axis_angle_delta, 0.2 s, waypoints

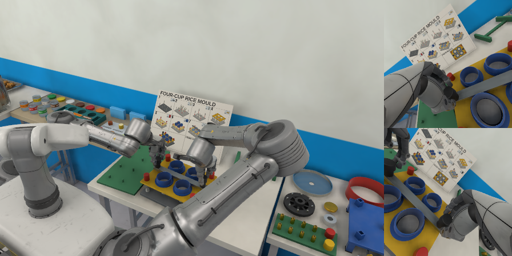R 602 -113 138, 1 -1 -100, 98 19 1, 31, tips 15 27 134, 26 74 136, 7 75 135, -11 43 71. L 603 112 137, -1 -1 -100, -98 -18 1, 32, tips 15 -26 134, 26 -74 136, 7 -74 136, -11 -43 71. Base. Camera -171 -496 893, 74 42 -52, 51 -86 3

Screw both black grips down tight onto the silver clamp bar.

right position: 0.0 0.1 0.0; rotation: 0.78 0.40 0.49 0.8; gripper: 1.4; thumb: 0.1 0.4 0.0; index: 0.0 -0.4 -0.1; middle: 0.0 -0.5 0.0; ring: 0.0 0.0 0.0
left position: 0.0 0.1 0.0; rotation: 0.68 -0.22 0.70 1.3; gripper: 1.3; thumb: 0.1 -0.4 0.0; index: 0.0 0.6 0.0; middle: 0.0 0.6 0.0; ring: 0.0 0.0 0.0
base: 0.0 0.0 0.0
